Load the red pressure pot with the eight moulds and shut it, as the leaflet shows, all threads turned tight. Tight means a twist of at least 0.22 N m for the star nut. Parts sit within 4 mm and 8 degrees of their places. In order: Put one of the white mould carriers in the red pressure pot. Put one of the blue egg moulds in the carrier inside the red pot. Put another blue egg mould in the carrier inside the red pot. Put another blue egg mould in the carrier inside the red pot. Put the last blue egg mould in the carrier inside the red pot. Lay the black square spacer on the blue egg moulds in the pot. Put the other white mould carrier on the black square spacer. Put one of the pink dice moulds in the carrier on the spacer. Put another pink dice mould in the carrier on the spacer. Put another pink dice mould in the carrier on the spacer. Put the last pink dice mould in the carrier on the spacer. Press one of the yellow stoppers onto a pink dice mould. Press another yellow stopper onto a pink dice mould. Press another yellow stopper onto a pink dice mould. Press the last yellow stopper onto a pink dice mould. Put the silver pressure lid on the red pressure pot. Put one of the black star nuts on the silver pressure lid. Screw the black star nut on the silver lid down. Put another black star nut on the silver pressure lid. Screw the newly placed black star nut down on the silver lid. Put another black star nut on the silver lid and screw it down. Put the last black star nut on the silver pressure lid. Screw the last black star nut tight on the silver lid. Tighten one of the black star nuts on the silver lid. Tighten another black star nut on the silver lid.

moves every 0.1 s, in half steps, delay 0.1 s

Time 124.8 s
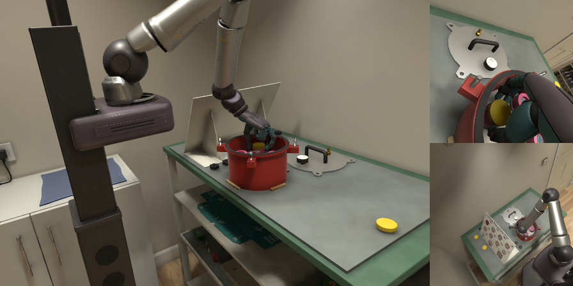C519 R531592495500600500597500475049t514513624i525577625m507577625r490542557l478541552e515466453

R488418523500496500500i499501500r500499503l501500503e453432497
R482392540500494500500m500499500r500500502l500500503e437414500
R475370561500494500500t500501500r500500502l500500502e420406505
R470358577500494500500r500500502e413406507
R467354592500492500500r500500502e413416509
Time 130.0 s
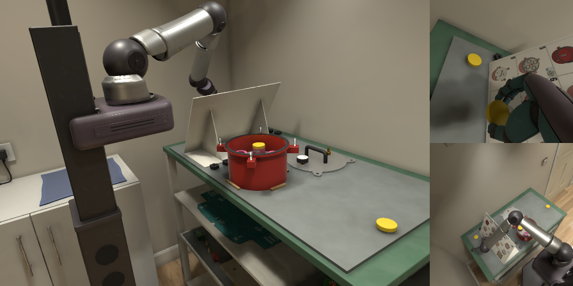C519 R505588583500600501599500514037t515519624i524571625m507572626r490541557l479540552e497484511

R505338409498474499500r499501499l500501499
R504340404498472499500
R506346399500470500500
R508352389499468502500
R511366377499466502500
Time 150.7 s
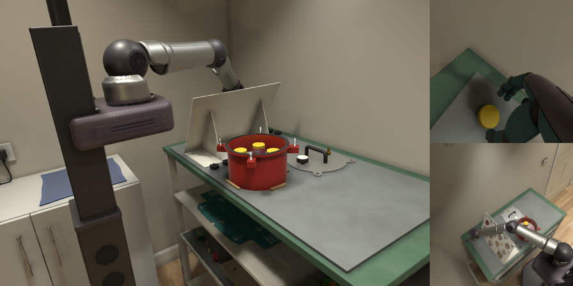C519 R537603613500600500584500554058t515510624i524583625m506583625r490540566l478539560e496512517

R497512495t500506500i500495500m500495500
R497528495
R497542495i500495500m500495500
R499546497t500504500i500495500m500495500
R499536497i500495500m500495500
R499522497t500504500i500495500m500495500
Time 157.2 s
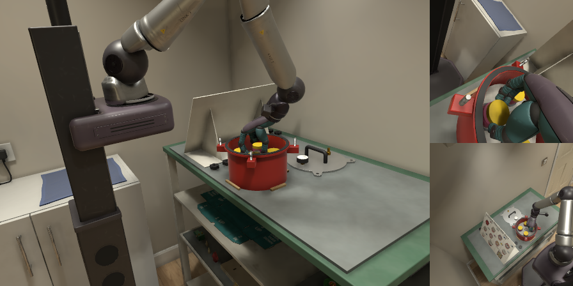C519 R523590468499600500418500557037t515520624i524572625m506572625r490542556l478542551e510463429

hold
hold
R498502499t502523495i499488498m500489497r500500501l500500501
R498506499t504538487i498481495m499482494
R498514499t505544482i498478493m499478491
R498522499t505545481i497477493m499477491r500501499
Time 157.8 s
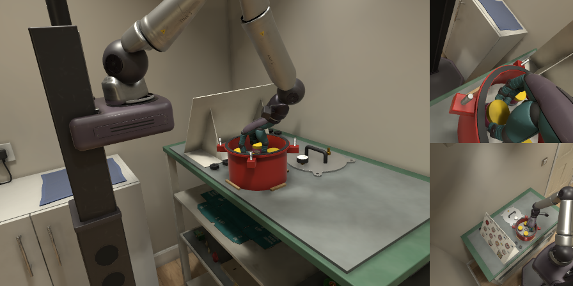C519 R523590468499600500418500557035t516521624i524571625m506572625r490542557l478542552e510464430

R498528499l500500499
R497532501m500478492
R497528501i497477493
hold
hold
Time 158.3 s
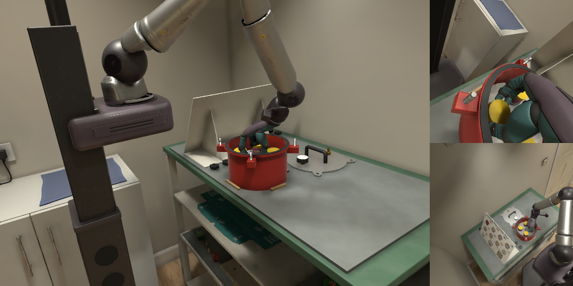C519 R523592468499600500418499557035t517521624i524570625m505570624r490543556l478542551e511466429

hold
R498526499
R498530499
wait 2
R500528500
hold
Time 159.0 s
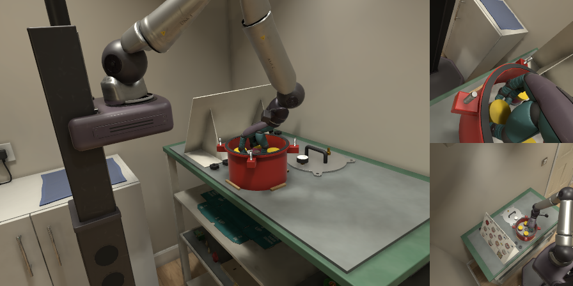C519 R523593468499600500418499557035t517520624i524570625m505570623r490543556l478542551e512466429

hold
hold
R498512499t502537487i498482495m501483495
R498506499499498497500t500515497i499493499m500493498
R498500499t500499500i500501500m500501500
R498498499t500497500i500503500m500503500
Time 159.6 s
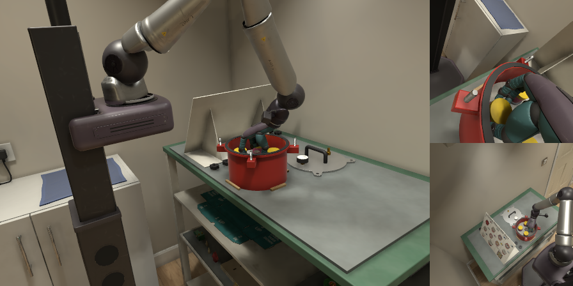C519 R523594468499600500418500557035t517520624i524570625m505570624r490543556l478542551e512467429

R498496499t500496500i500505500m500505500
R498492499t499491500i499510500m501511501r500500503l500499501
R496476499500510500500t498492500m501511501r500499504l501498505
R496458501500524500500t498497500i500504500m501504501r500498507l501499504
R494440504500546500500t499501500r500499504l501499503
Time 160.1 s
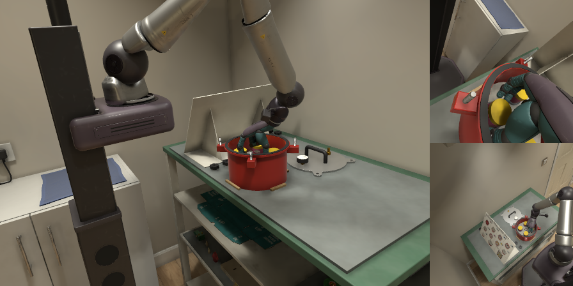C519 R523591468500600500420500560056t516511624i523581625m506582625r490542561l478540555e510464429

R492430510500564500500r500500503l501498503
R489428513500576500500r500500502
R488430517502580501500l500500502
R488438517502574501500r500500502l500500501
R489448515500562500500r500499501l500500501
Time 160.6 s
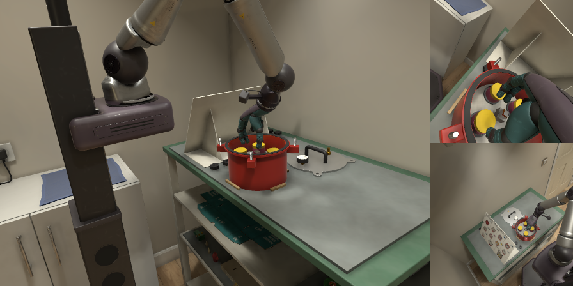C519 R521577471500600500457500590053t516512624i524580625m506580625r490541565l479538558e497451423

R491466509500542500500r500499501l500500501
Rt499501500r500499501
Rl500501501
hold
hold
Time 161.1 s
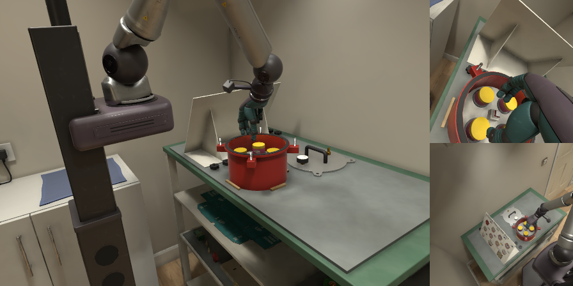C519 R521573472500600500474500597052t515513624i524580625m506580625r490540566l478539559e492447422

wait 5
Rt500499500i500501500
R498500499t500494501i499507502m500504501r500499505l501500501
Rt500485501i498513502m500513502r499501524l502497513
Rt500479499i498520499m499521500r496528550l499509538
Rt501482498i498517497m498521499r496557549l493541546
Rr498558527l492565527
Rt500495499r501534506l492552505
